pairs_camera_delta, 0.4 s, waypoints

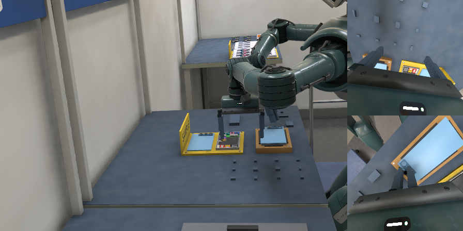R 358 9 1709, 34 94 6, -63 28 -72, 12. L 211 58 1479, 9 95 29, -98 4 17, 110. Base. Camera 592, -9 -95 -29

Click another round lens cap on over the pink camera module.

R: position x=+3 y=+14 z=-7 rotation rx=-3.1 ry=+0.8 rz=-3.4 grip=-4 | L: position x=+0 y=+0 z=+0 | base forward=+0 left=+0 turn_left=+0.0
